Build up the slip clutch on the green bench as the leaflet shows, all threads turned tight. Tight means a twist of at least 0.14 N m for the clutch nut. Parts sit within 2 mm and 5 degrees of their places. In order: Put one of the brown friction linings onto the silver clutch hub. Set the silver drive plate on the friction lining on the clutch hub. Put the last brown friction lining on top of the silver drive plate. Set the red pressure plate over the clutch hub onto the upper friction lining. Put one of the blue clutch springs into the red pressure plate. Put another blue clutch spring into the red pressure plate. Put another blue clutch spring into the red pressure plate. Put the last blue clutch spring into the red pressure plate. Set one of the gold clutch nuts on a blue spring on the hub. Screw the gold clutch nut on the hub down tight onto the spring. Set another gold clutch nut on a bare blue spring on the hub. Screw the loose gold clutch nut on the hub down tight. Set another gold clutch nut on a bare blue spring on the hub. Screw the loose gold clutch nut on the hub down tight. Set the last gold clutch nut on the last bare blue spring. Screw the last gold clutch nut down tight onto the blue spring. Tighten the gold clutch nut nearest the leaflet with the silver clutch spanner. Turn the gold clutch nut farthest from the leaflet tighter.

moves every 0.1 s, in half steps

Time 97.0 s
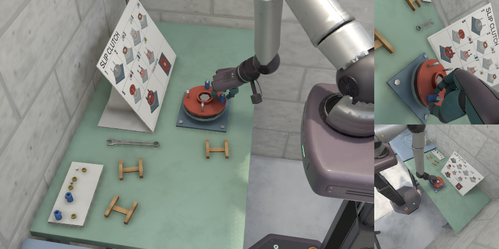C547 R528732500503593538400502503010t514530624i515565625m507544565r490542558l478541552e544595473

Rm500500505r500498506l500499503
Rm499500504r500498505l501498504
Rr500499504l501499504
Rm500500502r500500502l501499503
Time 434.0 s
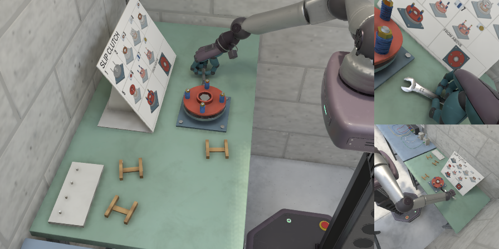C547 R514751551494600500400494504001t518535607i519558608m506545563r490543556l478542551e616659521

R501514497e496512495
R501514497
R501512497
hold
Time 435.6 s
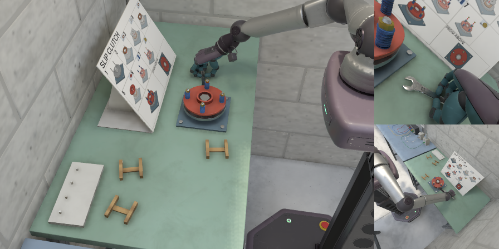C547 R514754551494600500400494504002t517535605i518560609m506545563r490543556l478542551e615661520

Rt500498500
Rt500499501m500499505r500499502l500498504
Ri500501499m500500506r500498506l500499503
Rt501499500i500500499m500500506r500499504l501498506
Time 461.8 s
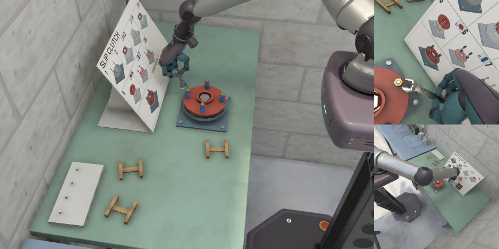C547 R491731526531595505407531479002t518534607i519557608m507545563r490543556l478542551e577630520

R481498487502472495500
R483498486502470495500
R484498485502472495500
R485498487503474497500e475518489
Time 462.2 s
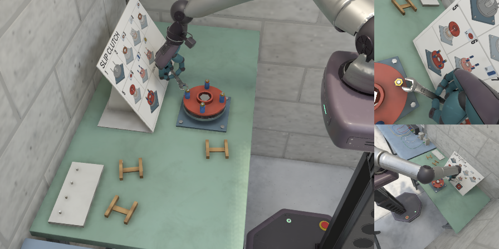C547 R488731524532594511413534464002t518534607i518557608m507545563r490543556l478542551e572632518

R486498489503478497500e480516494
R491498489501482497500
R494496492502488499500
R498498495
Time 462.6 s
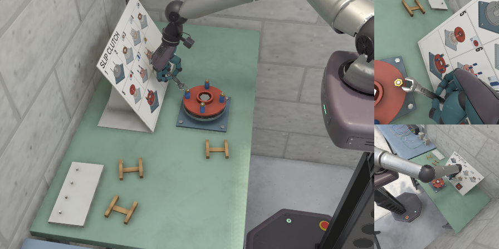C547 R486731523532593515418536455002t518534607i518557608m507545563r490543556l478542551e570635517

hold
hold
hold
R504498498497500503500
R505498498494500507500
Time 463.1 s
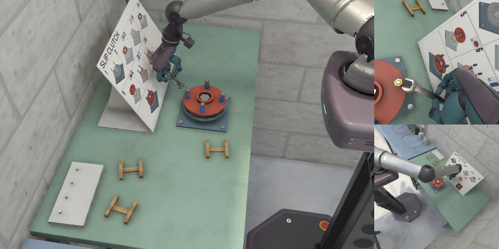C547 R486731523531594515418535455002t518534607i518557608m507545563r490543556l478542551e570635517

R509498496t501507496i500498499
R508498494
R507498492
R506498493
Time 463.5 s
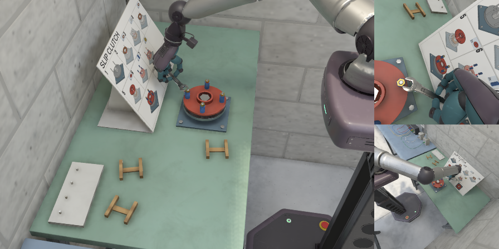C547 R487731522529595513417532454001t518535606i518558608m507545563r490543556l478542551e572635518

R508498494
R508498494
R509498491
R501498497
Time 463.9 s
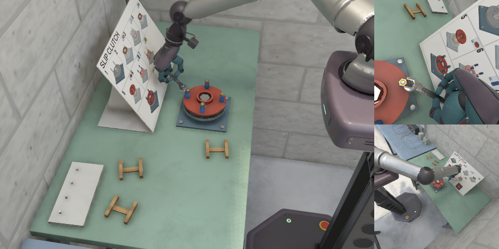C547 R488731522529595513417532454001t517536606i518559609m507545563r490543556l478542551e573634519

Rt501505497i501495498
hold
hold
hold
hold
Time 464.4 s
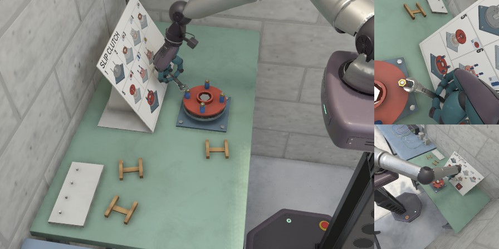C547 R488731522529595513417532454001t518535606i518559609m507545563r490543556l478542551e573635518

R500498500
R500498500501500502500
R500498500498500505500
R502496499497500508500
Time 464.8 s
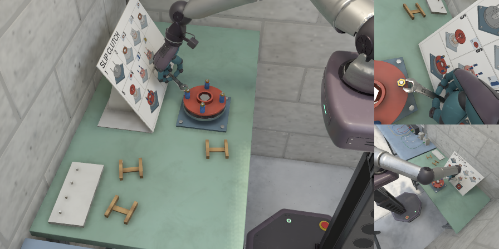C547 R487731523528595513417531454001t518535606i518559609m507545563r490543556l478542551e573635518

R502496499494500511500
R502496499495500513500
R504496498495502513500
R504496498495502513500
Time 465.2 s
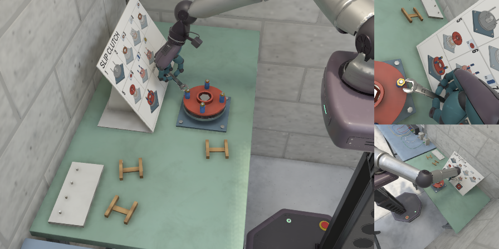C547 R487731523521597510414523454001t518535606i518559609m507545563r490543556l478542551e577636520

R504496498495500513500
R504496500495500513500
hold
hold
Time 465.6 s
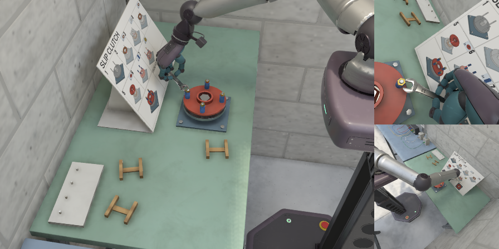C547 R487730523515599507413517453001t518535606i518559609m507545563r490543556l478542551e581638521

R501498497499500503500
hold
hold
hold
R501500497499502498500
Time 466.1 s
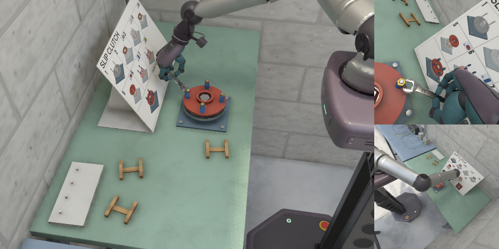C547 R487730523514599507413515453001t518535606i518559609m507545563r490543556l478542551e582639522

R501500497496502495500
R500500496495504494500
R502500495495504494500t501504498i501494497
hold
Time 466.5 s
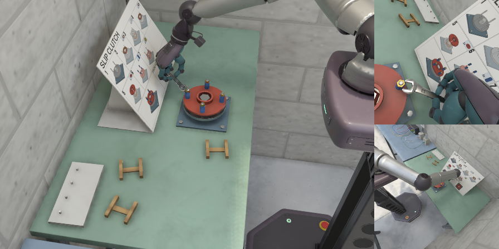C547 R487731522516599504413517454001t518535606i518558609m507545563r490543556l478542551e580639521

hold
hold
Rt500504498i501495498
hold
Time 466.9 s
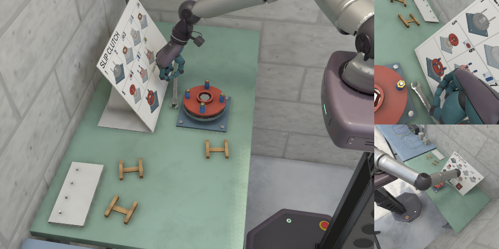C547 R487731522518598503412517455000t519539604i519553606m507545563r490543556l478542551e580639521

Rt499500502i500498502m500498511r500497510l501497509
Rt499501503
hold
Rt500504501
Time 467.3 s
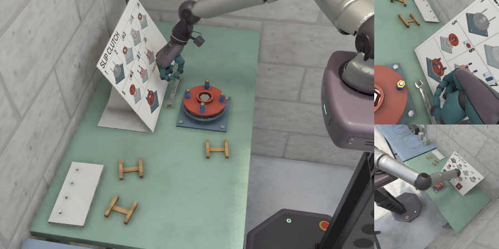C547 R487731522518598503412517455000t517539607i519552608m507543573r490540565l479538559e580639521

Rt500501499i500498499l500501500
Rt500502498i500497498m500500499r500500499l500501499
Rt503505499i500501501m500500502
Rt525515499i496528512m499504522r500497507l500500501
Rt540529492i498562508m496538550r498514541l499501519
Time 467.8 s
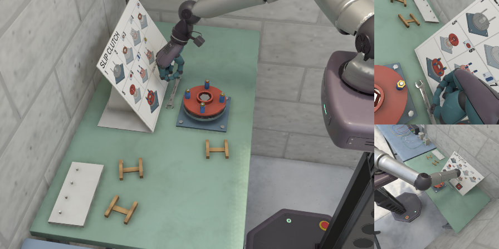C547 R487731522518598503412517455000t523544607i518558613m507543579r490539566l479539559e580639521

Rt541541481i506576493m493590539r493561554l490527543
Rt521546472i509562479m498604505r493597529l482570533
Rt499540471i508529484m503574480r494591492l482577510
Rt494523480i504509493m502530480l485553488
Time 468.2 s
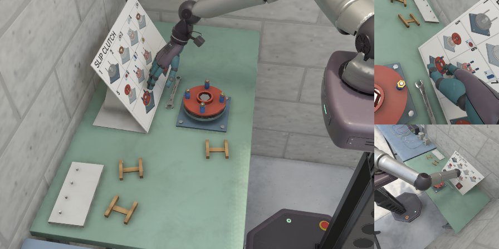C547 R487731522518598503412517455032t565594581i524638603m503645610r483626612l462599602e580639521

Rt493508493i500495505m502504496r500517487l497516491
Rt497491507i494471520m500469518r500492507l499501499
Rt492475514i491438526m500423516r503444520l504478511
Rt482461512i493427517m502401479r506406496l513438504
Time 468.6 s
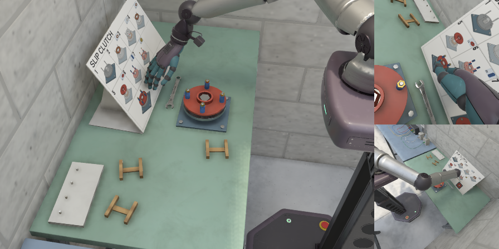C547 R487731522518598503412517455005t555594582i519611622m504617623r483625613l460611595e580639521

Rt470454501i499436503m503426451r507416460l517427473
Rt474466495i501465496r505454447l513449460
Rt483481494l507483467
Rt492492498r500498489l503498489
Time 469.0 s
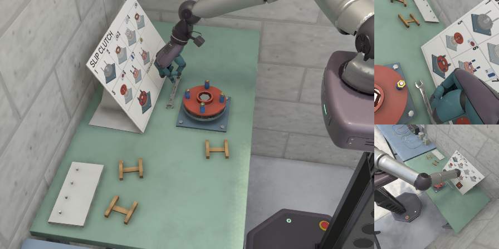C547 R487731522518598503412517455000t527548583i517551626m507544575r490541569l476539566e580639521

Rt497497499r500499497l501500495
R505498506500508504500t498498499l501500496
R510500517499518512500
R513500529498528521500
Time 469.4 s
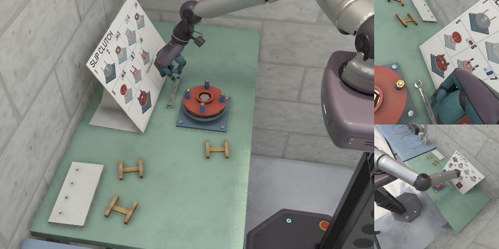C547 R488731523516599503410515459000t523544581i517548624m507543574r490540566l478539560e582639522

R515502533497532523500t499500499
R516504535498534525500
R516506535498534525500t499500500
R514508535498536525500
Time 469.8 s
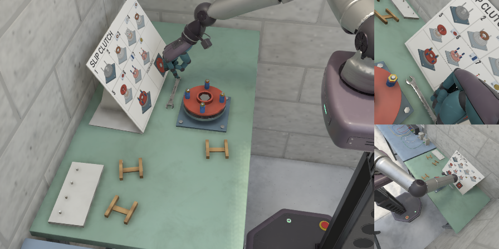C547 R489732529504600500403504474000t522544580i517547624m507543574r490540566l478539560e592640524

R513508534498536525500i500501500
R513512534500536524500
R514518535500536524500
R511524539501538522500
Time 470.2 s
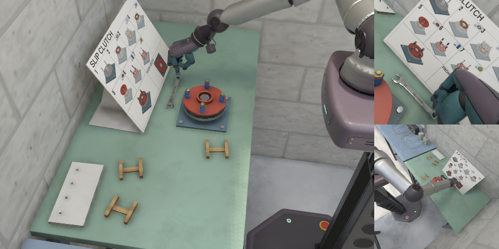C547 R491734536487599500401487498000t521544580i518546624m507543574r490540566l478539560e600642525

R509532540503540521500i500502501
R508534538504538518500
R508538536504538518500
R506532532504532514500e440470494
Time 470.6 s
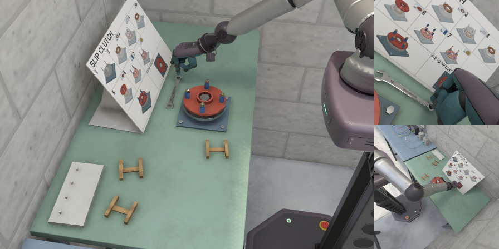C547 R492739542478597504404478518000t521544580i518547624m507543574r490540566l478539560e597640525

R504526527503526512500e448478493
R504516518503518507500
hold
hold
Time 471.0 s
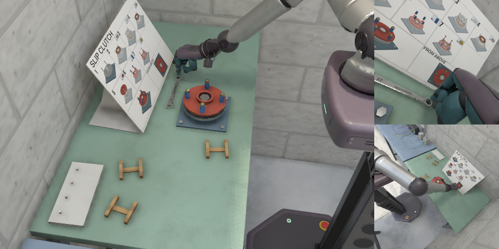C547 R492744547472596509410471532000t521544581i518548625m507543574r490540566l478539560e590637524

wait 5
R501498497
hold
hold
hold
R501504497
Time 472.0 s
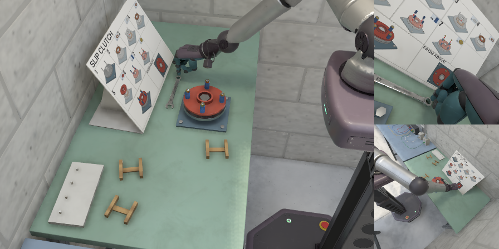C547 R492744547473596510410471532000t521544581i518548625m507543574r490540566l478539560e589636523

R501508497
R501512497
R499512498
R500512500
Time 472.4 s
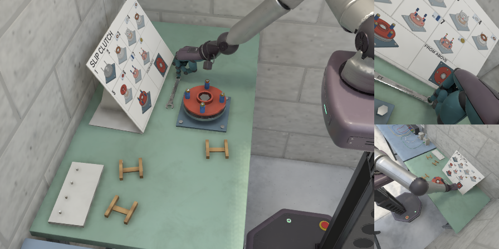C547 R492746547473596510410471532000t521544581i518548625m507543574r490540566l478539560e589638523

R501512497
R501512497
R502508499
R502506499
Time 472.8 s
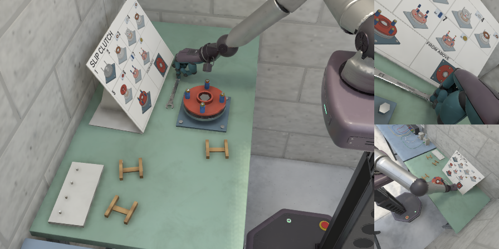C547 R492748547473596510410471532000t521544581i518548625m507543574r490540566l478539560e589641523

R502506499
R501508497
R501508497
Ri499500500
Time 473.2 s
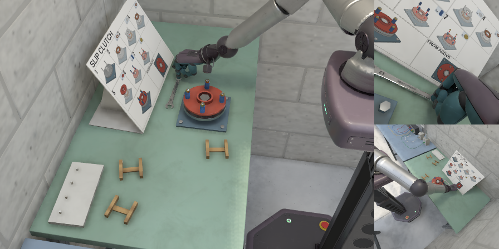C547 R492750547473596510410471532000t521544581i518548625m507543574r490540566l478539560e589643523

hold
hold
R513500505500502500500
R526500513500506500500
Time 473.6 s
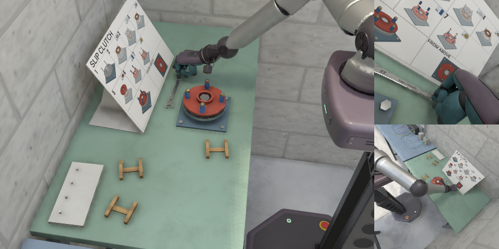C547 R492750547473596510410471532000t521544581i517548625m507543574r490540566l478539560e590643523

R534500522500510500500
R538500525500510500500
R538500525500510500500
R539500522500510500500
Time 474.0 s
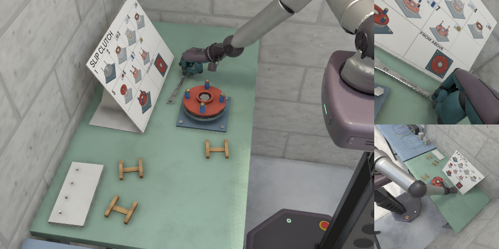C547 R498750551473596511412471537000t521544581i517548625m507543574r490540566l478539560e592641524

R537498523500510500500
R537498523500510500500
R537498523500510500500
R536498521500510500500
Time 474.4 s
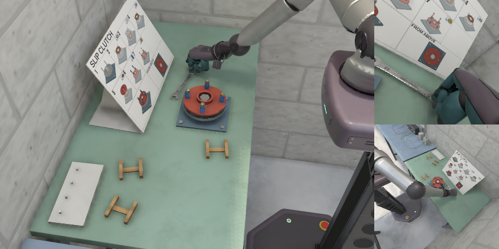C547 R504750555474596512414471542000t521544581i517548625m507543574r490540566l478539560e595640524

R533498520502510499500
R531498519502508499500
R521498512500506500500
hold
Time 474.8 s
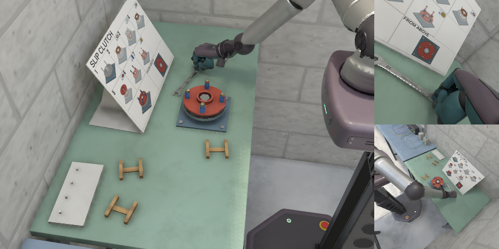C547 R509750559475596514416471547000t521544581i517548625m507543574r490540566l478539560e597638525

R504494500
R501490497
R499486498
R498482496
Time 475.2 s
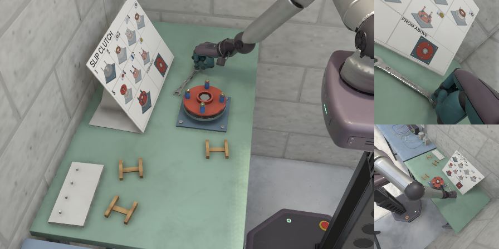C547 R509749559475596514417471547000t521544581i517548625m507543574r490540566l478539560e597637525

R501478497
R501478497
R504484498
R501490497
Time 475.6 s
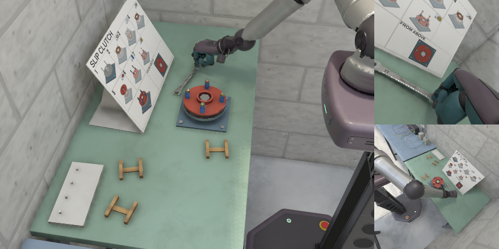C547 R509746559475596514417471547000t521544581i517548625m507543574r490540566l478539560e597634525

Ri500499500
hold
hold
hold
